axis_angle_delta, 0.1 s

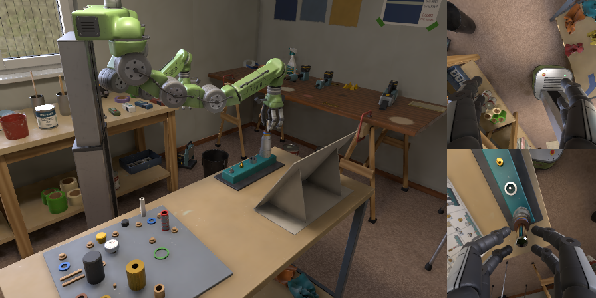R 667 -100 206, 1 0 -100, -15 99 0, 34, tips 18 -25 147, 18 25 146, -18 25 147, -18 -24 146. L 346 401 167, 0 0 -100, 0 -100 0, 126, tips 18 74 147, 18 -74 147, -18 -74 147, -18 74 147. Base. Camera 97 -1373 751, 24 87 -44, 97 -25 2

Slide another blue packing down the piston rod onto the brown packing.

right position: -0.1 -0.9 4.1; rotation: -0.18 0.97 -0.13 0.1; gripper: 3.6; thumb: 0.0 -0.1 0.0; index: 0.0 0.1 0.0; middle: 0.0 0.1 0.0; ring: 0.0 -0.1 0.0
left position: 0.0 0.0 0.0; rotation: 0.41 -0.91 0.01 0.1
base: 0.0 0.0 0.0
